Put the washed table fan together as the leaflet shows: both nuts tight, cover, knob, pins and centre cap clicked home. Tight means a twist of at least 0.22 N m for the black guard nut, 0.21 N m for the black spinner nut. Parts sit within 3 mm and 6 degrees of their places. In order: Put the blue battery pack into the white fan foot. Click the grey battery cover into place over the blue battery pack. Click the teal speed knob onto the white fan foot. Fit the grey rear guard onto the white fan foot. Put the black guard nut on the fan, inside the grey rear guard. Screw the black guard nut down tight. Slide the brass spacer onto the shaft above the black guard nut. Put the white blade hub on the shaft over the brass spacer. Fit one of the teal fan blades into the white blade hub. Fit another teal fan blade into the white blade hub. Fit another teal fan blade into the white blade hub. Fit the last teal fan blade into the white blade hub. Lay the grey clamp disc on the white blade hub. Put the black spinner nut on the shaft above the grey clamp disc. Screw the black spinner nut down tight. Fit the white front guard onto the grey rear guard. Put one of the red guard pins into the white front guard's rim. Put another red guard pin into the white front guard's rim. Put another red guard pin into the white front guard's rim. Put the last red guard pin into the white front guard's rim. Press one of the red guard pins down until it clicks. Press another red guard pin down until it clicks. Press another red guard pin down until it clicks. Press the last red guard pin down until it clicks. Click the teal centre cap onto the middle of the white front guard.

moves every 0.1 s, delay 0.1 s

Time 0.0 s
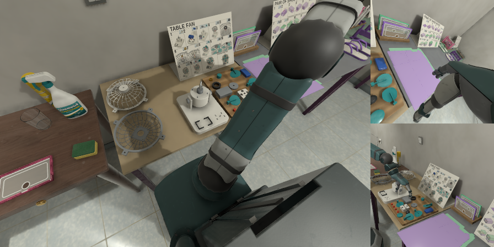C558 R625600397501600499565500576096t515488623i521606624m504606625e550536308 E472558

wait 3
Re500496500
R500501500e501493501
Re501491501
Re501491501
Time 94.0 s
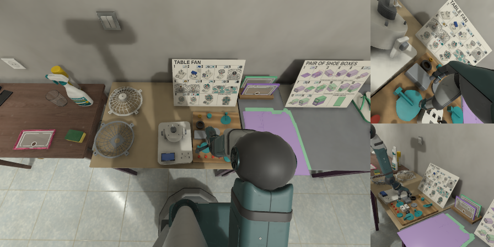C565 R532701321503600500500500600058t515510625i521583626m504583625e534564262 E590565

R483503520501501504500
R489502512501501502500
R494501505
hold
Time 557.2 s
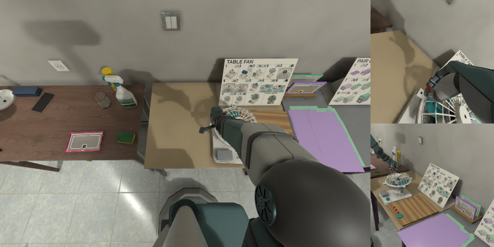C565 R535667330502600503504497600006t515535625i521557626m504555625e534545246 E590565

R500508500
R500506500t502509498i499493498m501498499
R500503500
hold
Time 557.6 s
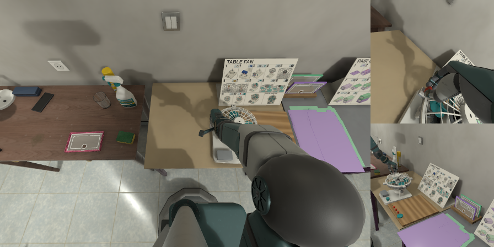C565 R535671330502600505504495600006t514535625i522557626m504555625e534547248 E590565

hold
R500503499t502510497i499492497m500497499
R500505499t502512496i499491496m500496498
R500506499t502513496
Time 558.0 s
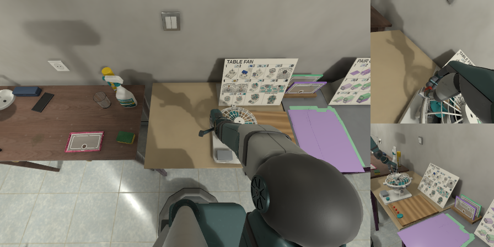C565 R535671330502600506504494600006t514535625i522557626m504556626e534548248 E590565

R500506500t503514495i499490496
Rt503515495i499489496m500496498
Rt503516495
R500502499
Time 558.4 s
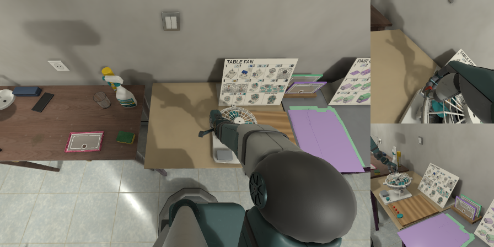C565 R535673330502600506504494600005t515536625i522557625m504555625e534548249 E590565

hold
Rt502512497i499491497m501497499
R500501500t501504499i499497499m500499500
R500500500t500499500i500501500m500501500
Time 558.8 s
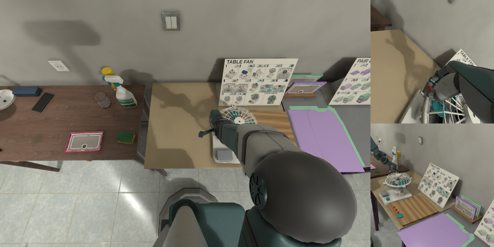C565 R535673330502600506504494600005t515536625i522557626m504555625e534548249 E590565

Rt500497500i500503500m500503500
Rt500495500i500505500m500505500
Rt500492499i500509499m500510499
R500499500t500494500m500509500
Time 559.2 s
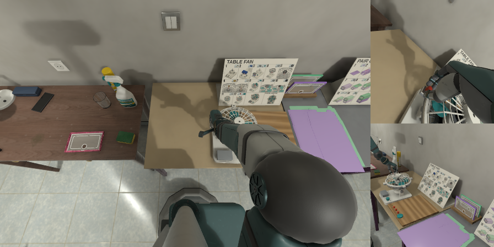C565 R535673330502600505504494600012t515532625i522560626m504558625e534548249 E590565

R500496500t500497500i499504500m500505500
R501492500
R504487499500501500500
R506483499t501501500i500499500
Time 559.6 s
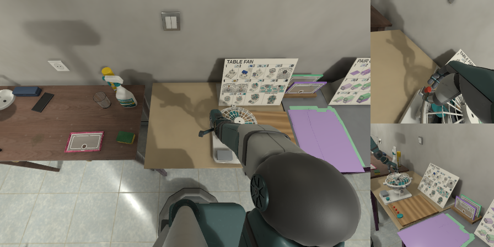C565 R535671330502600505504494600024t514527625i521567625m504566625e534547248 E590565

R507485499500501500500
R506491500500501500500
R504496500500501500500
hold
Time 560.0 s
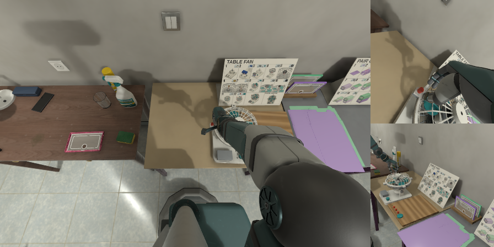C565 R538665330502600506506494600023t515528625i521566625m504566625e535544245 E590565

hold
hold
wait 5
R501494500t500498500i500502500m500502501
R503488499500501500500
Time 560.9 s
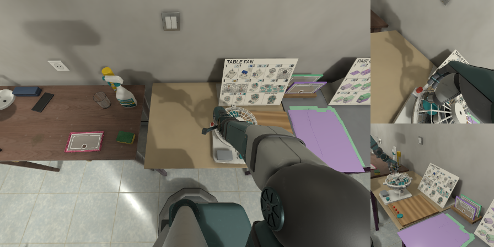C565 R538665330502600506506494600023t515528625i521566625m504566625e535544244 E590565

R513484497500503500500m500502500
R525484495499505500500
R538489493499508500500
R548494490499510500500
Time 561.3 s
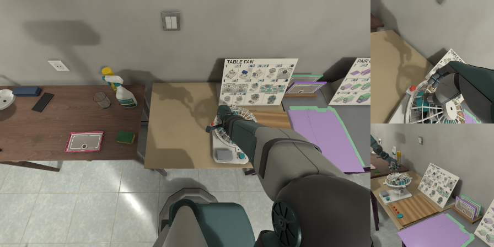C565 R544659329502600505510495599027t515526625i521568626m504568625e537541240 E590565

R555496485499512500500
R559496481499513500500
R560496478499513500500
R560496475498513500500
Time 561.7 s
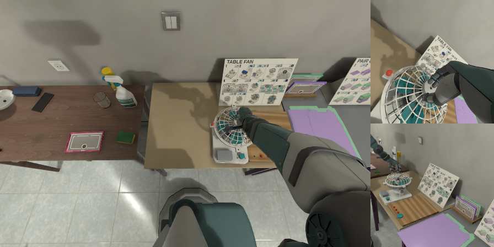C565 R565657323502600503527496596027t515526625i521568626m504568625e544539236 E590565

R559496472498513500500
R558497469499513500500
R555499466499513500500
R552504465498512500500
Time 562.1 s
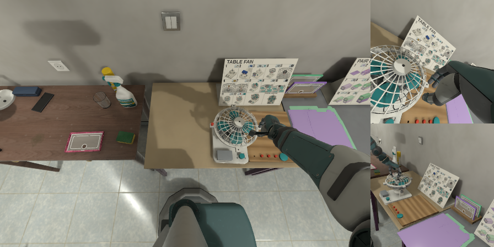C565 R589656312502600501545498589027t515526625i521568626m504568625e552538231 E590565

R543520469498510500500
R533537475499508500500
R520551485500505500500
R509558493
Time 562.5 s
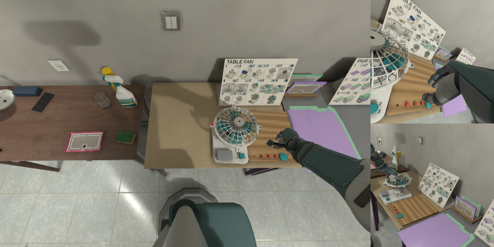C565 R606664300501600499558500582027t515526625i521568626m504568625e560541231 E590565

R503561497
R501561498
R500555499
R500546499
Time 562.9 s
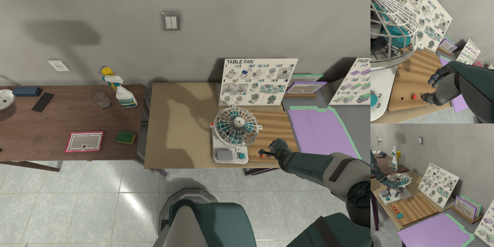C565 R609689298501600499559500581027t515526625i521568626m504568625e571556243 E590565

R500532499
R500519499
R500508500
hold
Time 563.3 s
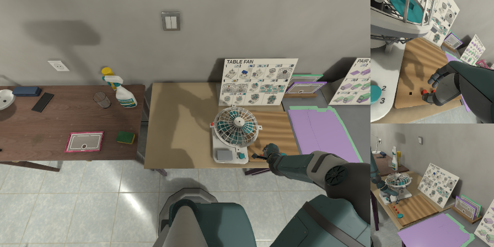C565 R609703298501600499559500581027t515526625i521568626m504568625e576568249 E590565

R499500500500500500500
hold
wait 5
R503503499
R505506499
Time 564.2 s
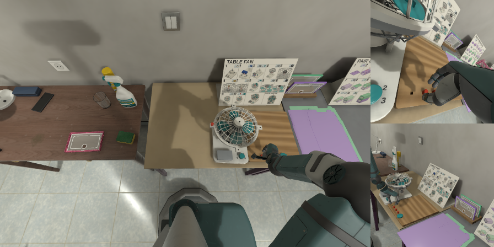C565 R609704298501600499559500581027t515526625i521568626m504568625e576568249 E590565

R506511500500501500500
R505515500
R503514500
R501510500
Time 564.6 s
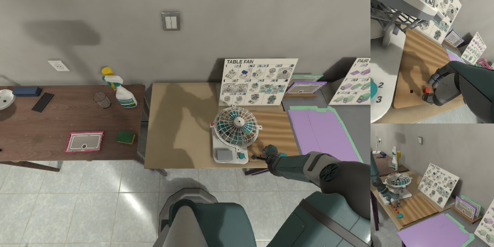C565 R611710297501600499560500580027t515526625i521568626m504568625e578573251 E590565

R500505499
hold
hold
R500500500
Rt500507500i500495500m500495500
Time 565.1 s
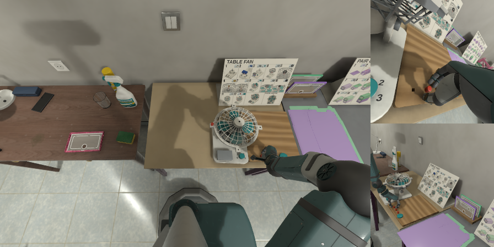C565 R611712297502600499560500580027t515526625i521568626m504568625e579575251 E590565

hold
Ri500494500m500495500
Rt500506500i500494500m500495500
Rt500506500i500494500m500495500
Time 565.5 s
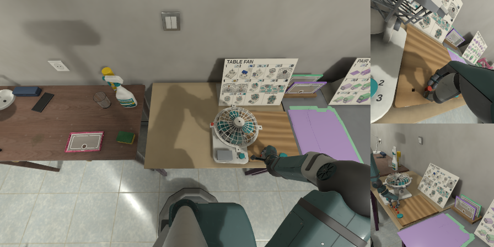C565 R611712297501600499560500580016t515532625i521562626m504563625e579575251 E590565

Rt500506500i500494500m500495500
Rt500501499i500499499m500495500
Ri500499499m500495500
Rm500495500
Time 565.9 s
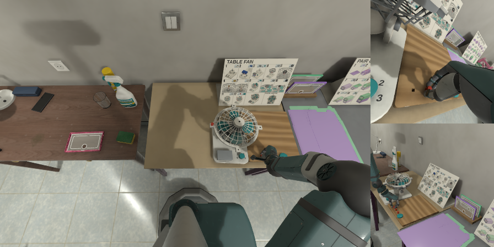C565 R611711297501600499560500580009t515534625i521559626m504557625e579575251 E590565

Rt500502500m500499500
Rt500507498i500497499m501500499
Rt501511497i499495498m501499498
Rt501510497
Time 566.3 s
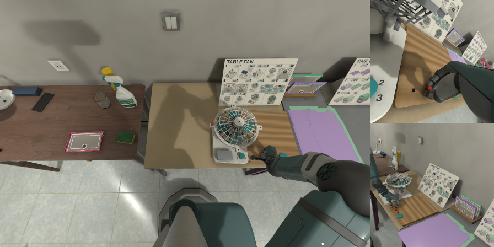C565 R611712297502600499560500580008t515535625i522559625m504556625e579575251 E590565

R500499500t500508498m500497499
R500497500i500494499
R500495500
R500494500
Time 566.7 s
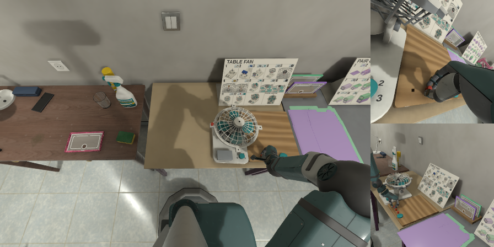C565 R611711297502600499560500580007t515536624i521559626m504556625e579575251 E590565

R500491500i499494498
R500485500t501509497
R500475500
R500468499
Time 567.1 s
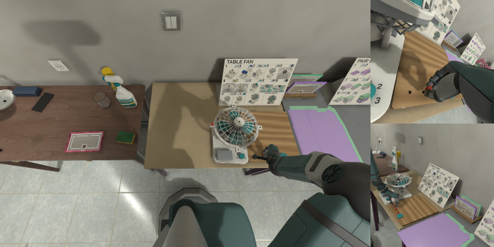C565 R611706298502600499560500580006t515536624i521559626m504555625e578571250 E590565

R500472500
R500481500i500493497
R500491500t501509497m500497498
R500497500
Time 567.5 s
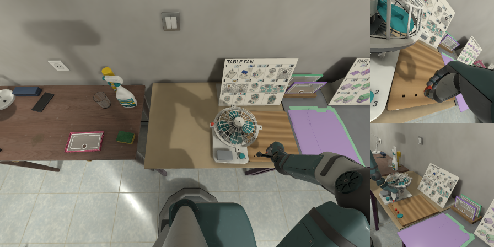C565 R611695298502600499560500580006t515536624i521559625m504555625e574562246 E590565

Rt501510497
hold
B501500500
B509500500
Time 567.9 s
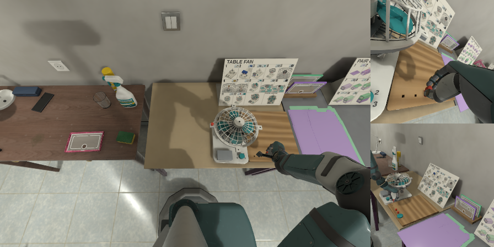C565 R611695298502600499560500580006t515536624i521558625m504555625e574561245 E590565

B523500500
B538500500
B549500499
B555500499
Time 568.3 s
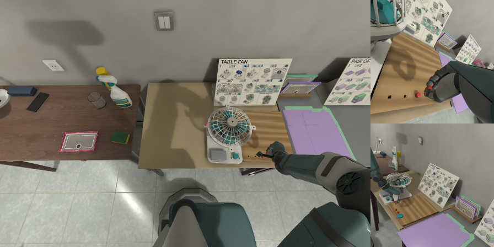C565 R611695298502600499560500580006t515536624i521558625m504555625e572561245 E590565

B554500499
B546500500
B534500500
B519500500
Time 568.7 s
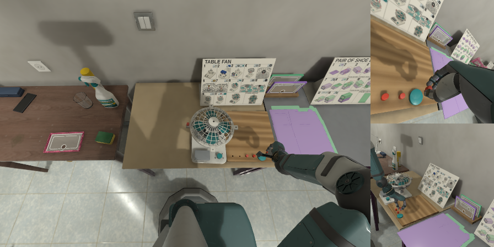C565 R610695298501600499560500580006t515536624i521559625m504555625e571562245 E590565

hold
hold
hold
hold
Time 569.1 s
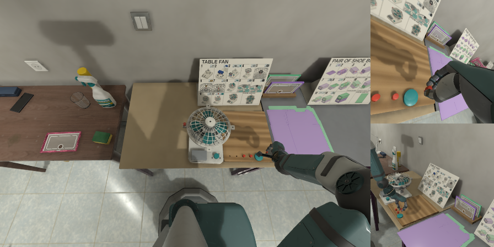C565 R611695298502600499560500580006t515536624i521559625m504555625e574561245 E590565

hold
hold
R500499500
R500495500
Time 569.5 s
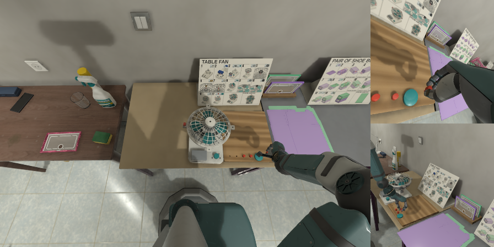C565 R611695298502600499560500580006t515536624i521559625m504555625e574561245 E590565

R499488500
R496477503500499500500
R491470508500497500500
R481468517500495500500
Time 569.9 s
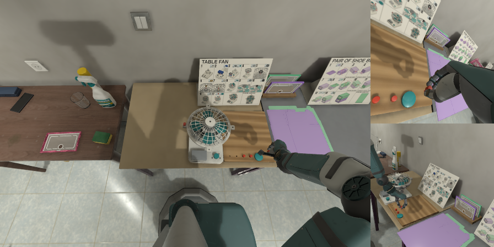C565 R610688299502600499559500581006t515536624i521559625m504555625e572558243 E590565

R471471524500492500500
R462477530500490500500
R456482532500489500500
R453483532500489500500
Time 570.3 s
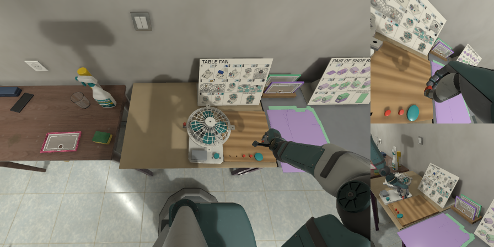C565 R597677309502600499549500587006t515536624i521559625m504555625e563550242 E590565

R451484530500489501500
R450483527500489500500
R450484525500489500500
R455486520500490500500
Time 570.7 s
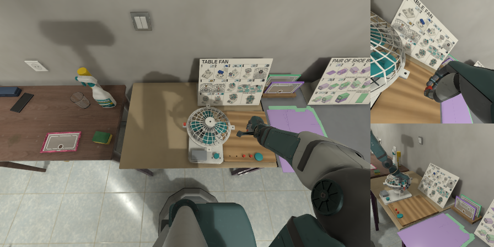C565 R577670321502600499533500594006t515536624i521559625m504555625e552547244 E590565

R462489516500492500500
R473492511500495501500
R483495507500497501500
R491498503
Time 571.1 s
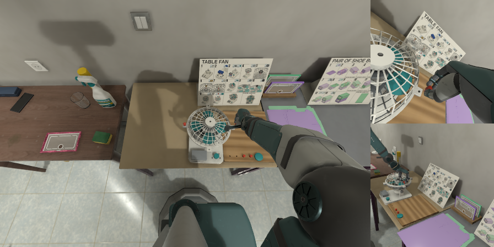C565 R564666327502600499524500597006t515536624i521559625m504555625e545545244 E590565

R496499501
hold
hold
hold
Rt500510497i499493498m500498500
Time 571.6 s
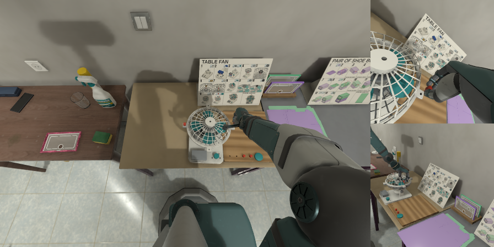C565 R562665327502600499523500597006t515536624i521559625m504555625e544545244 E590565

hold
hold
hold
R500504498502500499500i500492497m501497498
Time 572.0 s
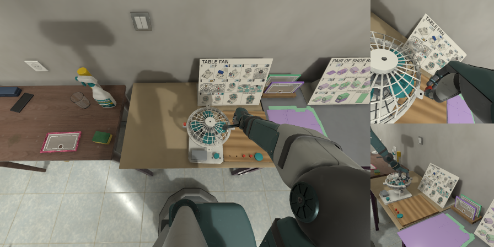C565 R562665327502600499523500597006t515536624i521559625m504556626e544545244 E590565

R500508497503500499500
R500511497503500499500
R500511498
R500509498501500500500
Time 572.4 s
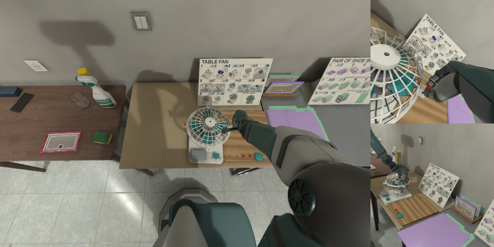C565 R562669327503600503523496597006t515536624i522558625m504556625e545546245 E590565

R501506499
R501503500
R500502500
hold
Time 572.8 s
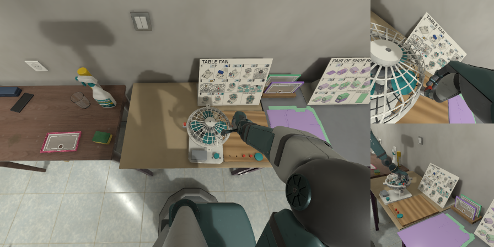C565 R562671327503600504523496597006t515536624i522558625m504556625e545547247 E590565

hold
R500502500t501512496m500496498
R500504500t501514495i499491497
R500505500
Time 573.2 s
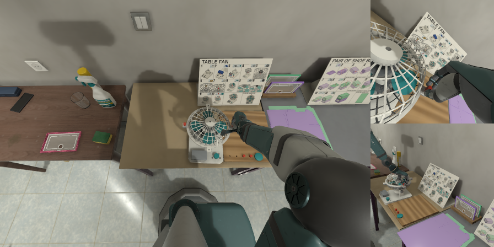C565 R562672327503600504523496597006t515536624i522558625m504555625e545548247 E590565

R500504500
R500504499t502513496
hold
hold
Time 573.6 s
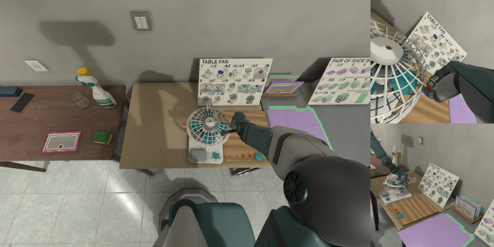C565 R562672327503600504523495597005t515537624i522558625m504555625e545549248 E590565

R500505499
hold
R500506499
hold
hold
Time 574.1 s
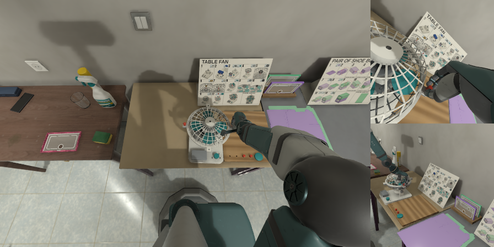C565 R562673327503600504523495597005t515537624i522558625m504555625e545549248 E590565

R500503499t501510497i499492497m500497499
R500501499t500503499i500497499m500499500
R500501499t500499500i500501500m500501500
Rt500497500i500503500m500503500
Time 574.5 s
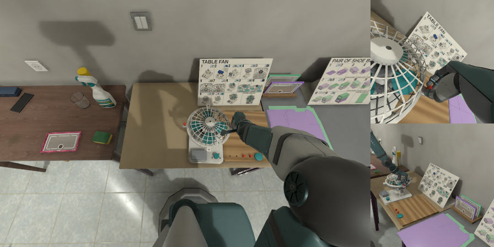C565 R562672327503600504523496597006t515536624i522559625m504556625e545548247 E590565

Rt500495500i500505500m500505500
R500500500t500492500i499508500m500510500
R500496500t500494500i499505500
R501491500i499502500m500505500
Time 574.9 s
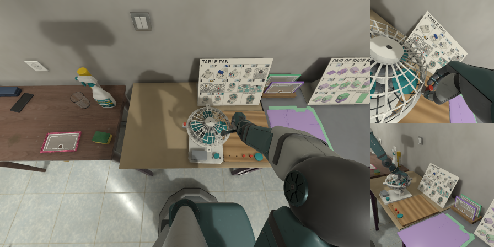C565 R562673326503600504523496597016t515531624i522564625m504561625e545548247 E590565

R504486499500501500500
R506483498
R507486498500501500500
R506491498500501500500
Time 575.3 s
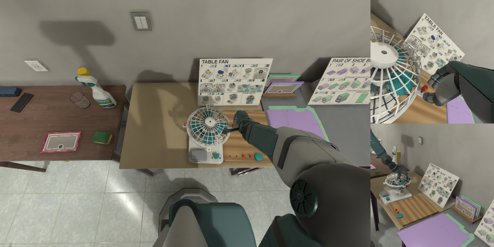C565 R564667326503600504524496597023t515528624i521566625m504566625e545545244 E590565

R504496500
R502499500
hold
hold
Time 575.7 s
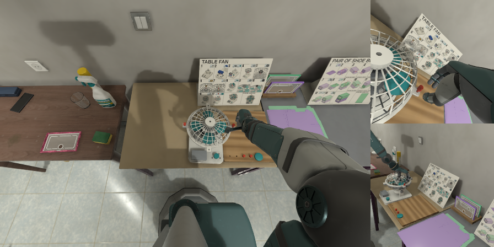C565 R565665326503600504525496597023t515528624i521566625m504566625e545544243 E590565

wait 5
R505503497501501500500t500498500i500502500m500502500
R512508493501503500500
R522516486502505500500
R531522481502507499500
